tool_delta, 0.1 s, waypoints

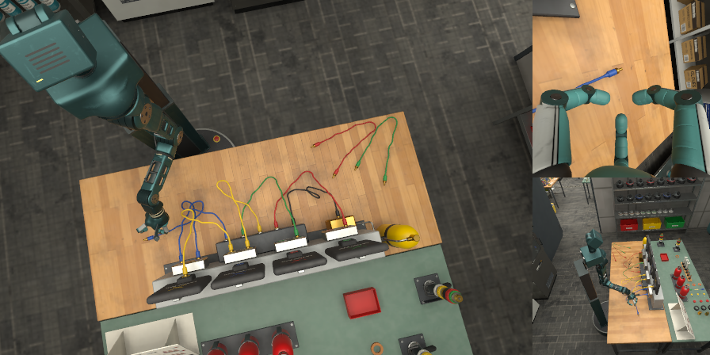R -517 1358 -33, -50 79 -37, -81 -27 52, 36, tips 0 -26 137, 23 13 137, -22 13 137. Base. Camera 1482, 0 99 14, 100 0 0

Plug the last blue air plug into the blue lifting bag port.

R497496535493496508501t500499500i500500500m499500500 B500500500
